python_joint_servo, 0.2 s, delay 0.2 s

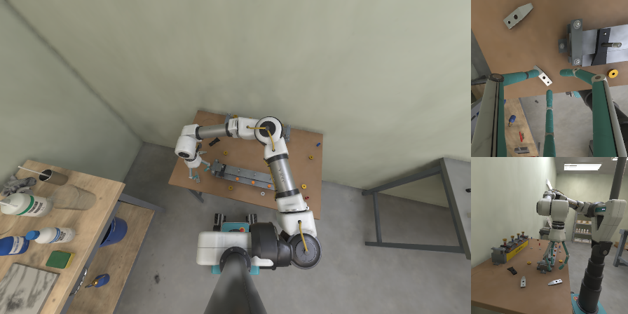R joints 105 -8 -111 83 -73 70 45, 393 215 86, -1 0 -100, -77 -64 1, 52, tips 0 -32 199, 28 16 200, -28 16 199. Torso joints 376. Base. Camera 59 -2 1029, 41 1 -91, 2 -100 0
arm.servo_j([1.830, -0.134, -1.935, 1.448, -1.273, 1.225, 0.792])
arm.gripper.move(0.052)
arm.move_thumb(0.000, -0.032, 0.199)
arm.move_index(0.028, 0.016, 0.200)
arm.move_middle(-0.028, 0.016, 0.199)
torso.move(0.376)
base.move(0.000, 0.000, 0.000)

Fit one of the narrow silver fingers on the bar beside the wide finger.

arm.servo_j([1.734, -0.239, -1.981, 1.374, -1.343, 1.167, 0.702])
arm.move_middle(-0.027, 0.016, 0.199)
